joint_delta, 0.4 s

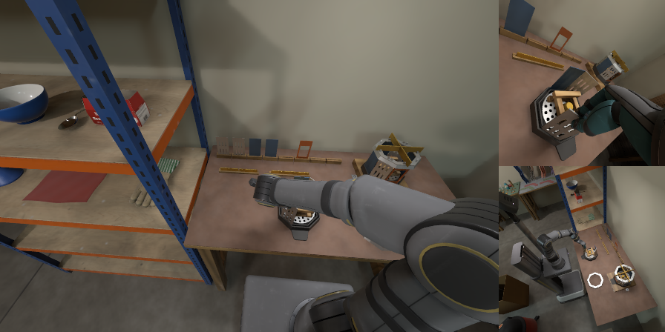R joints -106 -14 -70 136 -61 65 124, 371 63 117, 4 -3 -100, 62 -78 5, 0, tips 12 32 104, 18 42 105, 4 44 105. Torso joints 516. Base. Camera 18 166 668, 68 6 -73, 9 -100 0

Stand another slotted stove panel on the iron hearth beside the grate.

R509488512500496512499501t500499500i500501500m500502500 B500500500
